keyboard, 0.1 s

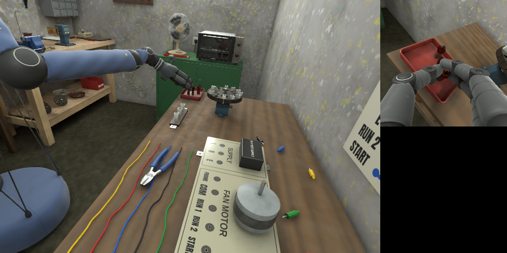R 18 350 1059, 80 57 16, 44 -39 -81, 1, tips 0 -12 176, 15 2 175, -15 20 179. Base. Camera 407, 4 49 87, 100 -8 0

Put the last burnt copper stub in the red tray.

> f1 x1 thumb 0 -4 1 middle 0 6 2
